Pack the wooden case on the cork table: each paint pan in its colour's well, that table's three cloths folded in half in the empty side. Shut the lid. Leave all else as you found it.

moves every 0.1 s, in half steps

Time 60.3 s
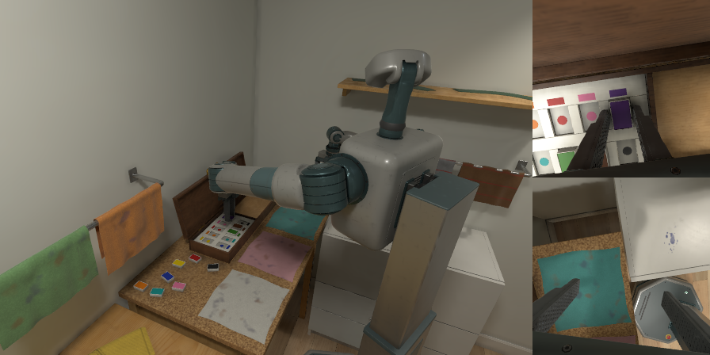C527 R584681586500600500575500434128e667632580 L464719565501600500539500592037e469623484

hold
L501488496
L501478496
L501456496
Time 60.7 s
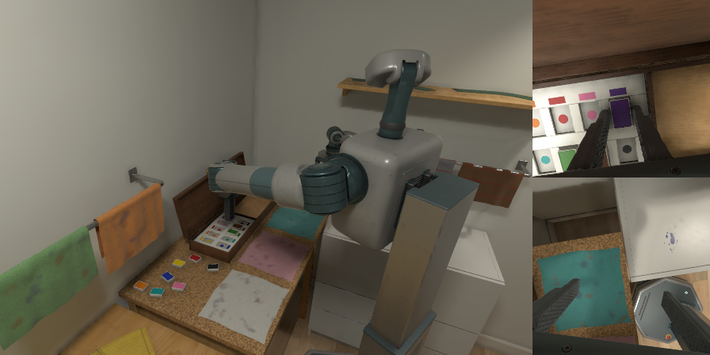C527 R584681586500600500575500434128e667632580 L464718565501600500539500592037e468623484

L499442488500498500500
L496440462500492500500e452460465
L493450428500486500500
L486468397500480500500
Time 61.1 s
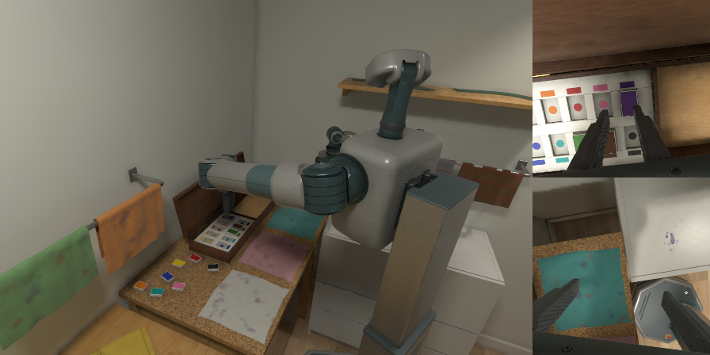C527 R584681586500600500575500434128e667632580 L463709559500600500535500594037e461617479

L486484376500476498500
L486494368500476498500
L487498366500474498503e429488390
L487498366500474500500
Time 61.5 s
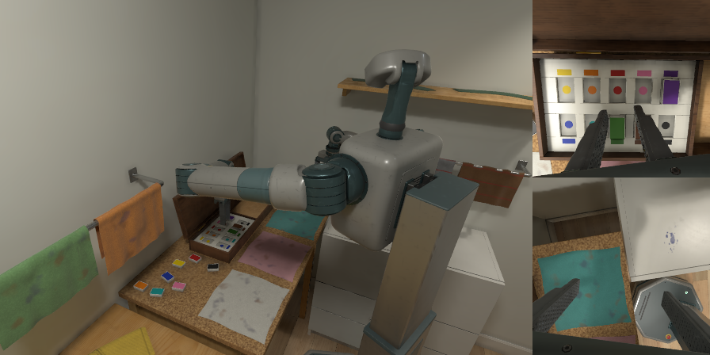C527 R583681586500600500575500434128e667632580 L461708539500600500522500597040e448615461

L486498366500474500500
L486500366498474498500
L486500366498474498500
L486500366498474498500
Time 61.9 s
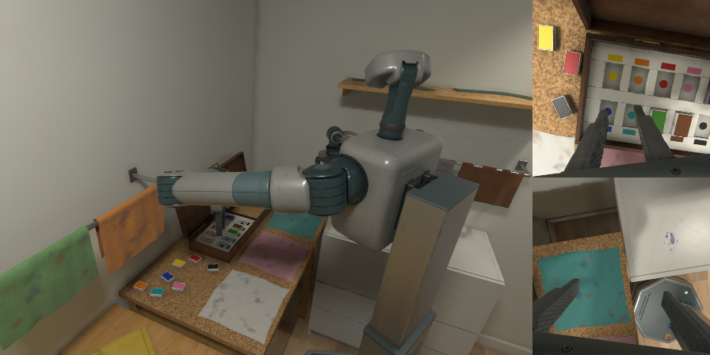C527 R584681586500600500575500434128e667632580 L458708519500600500508500600040e439613443

L486498366500474498500
L486498368500474500500e475492383
L487502372500474500500e480488388
L490520388500478500500
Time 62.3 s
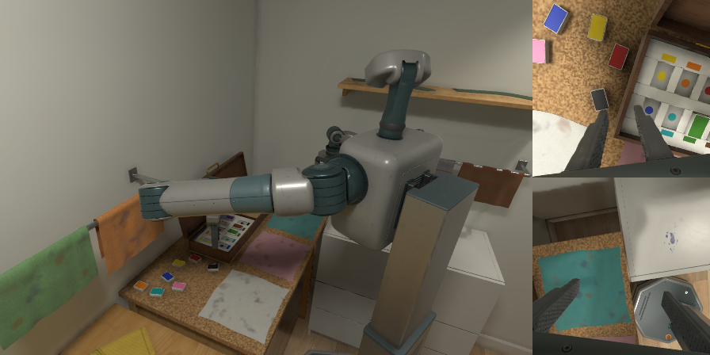C527 R583681586500600500575500434128e667632580 L456708499500600501494499600040e434612423

L492542408498482498500
L495564440
L497576468
L499576488500498500500
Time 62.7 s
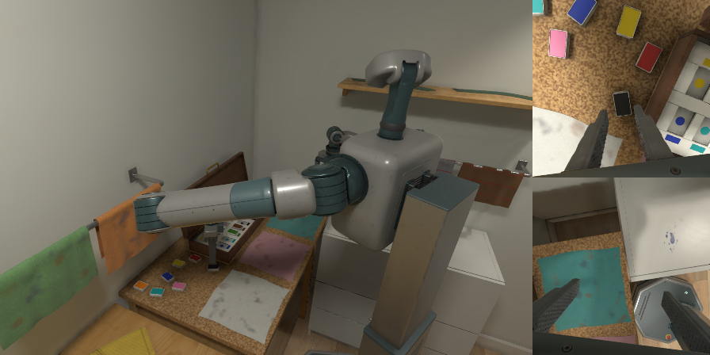C527 R583681586500600500575500434128e667632580 L455718489500600500488500599040e434615414

L501570496
L502558498
L502546498
L502534498
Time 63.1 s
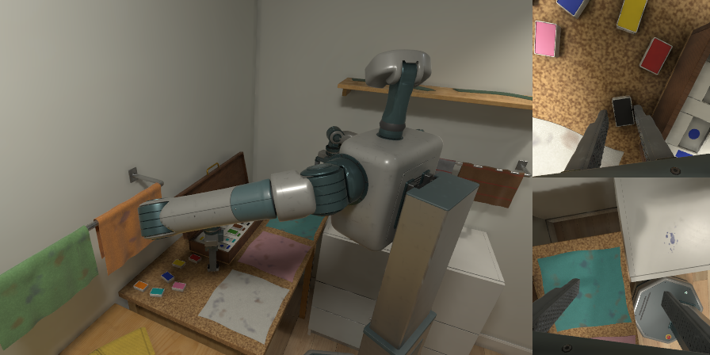C527 R583681586500600500575500434128e667632580 L455728489500600500488500599040e436621415

L502522500
L500514500
L500506498
hold
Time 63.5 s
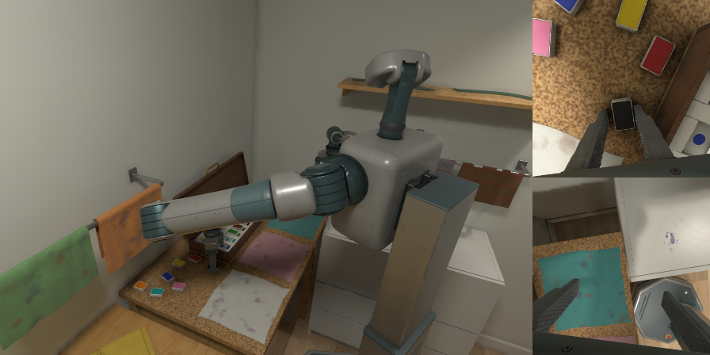C527 R583681586500600500575500434128e667632580 L455730489500600500488500599040e436622416

L502498498500500500497
hold
L502498498500500500497
hold
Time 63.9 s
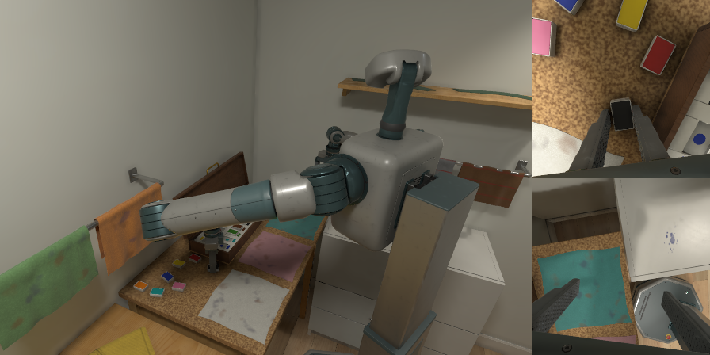C527 R583681586500600500575500434128e667632580 L455730489500600500488500599034e436623416

L500498500500500500497
hold
L502498498500500500497
L502498498
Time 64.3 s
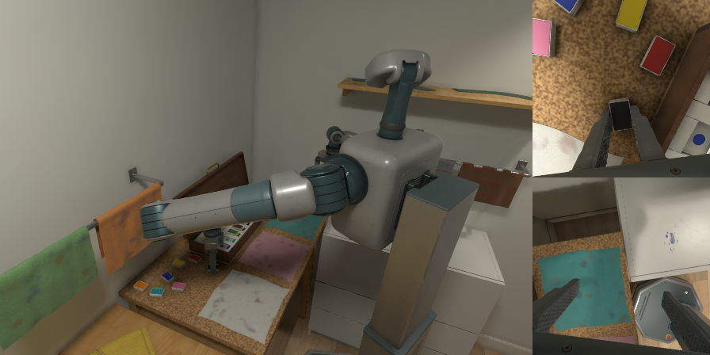C527 R583681586500600500575500434128e667632580 L455730489500600500488500599029e436623416

L502498498500500500497
hold
L502498498500500500497
L502498498500500500497
L502498498500500500497e499496506
L500498498500500500497e499496506
L500498500500500502497e499496506
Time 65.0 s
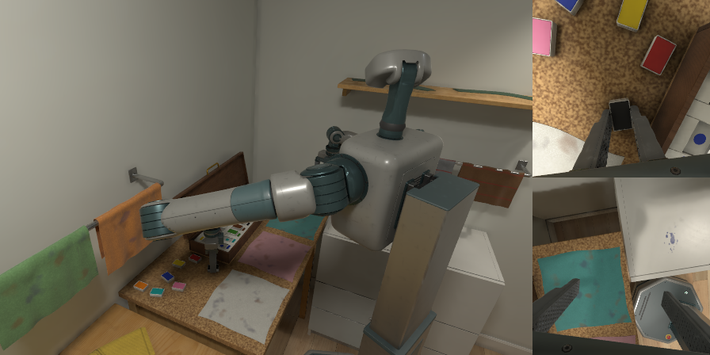C527 R583681586500600500575500434128e667632580 L455730489500600500488500599029e436622416

L500498500500500502497e499498506
L502498500500500500497
L502498498500500500497
L502498498500500500497
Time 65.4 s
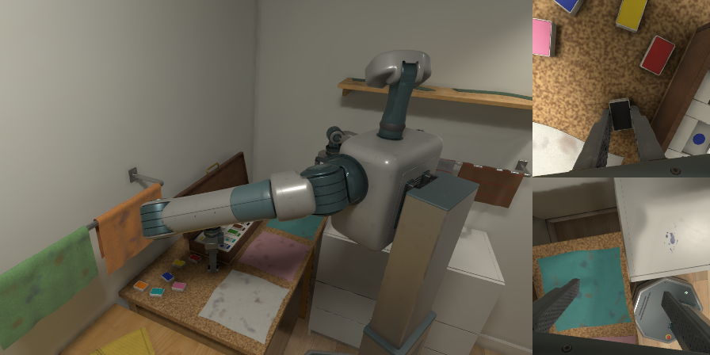C527 R583681586500600500575500434128e667632580 L455730489500600500488500599029e436622417

L502498498500500500497
L502498498500500500497
L502498500500500500497
L502498500502500500497
L502498500502500500497
L502500498500500500497
L502500498500500500497
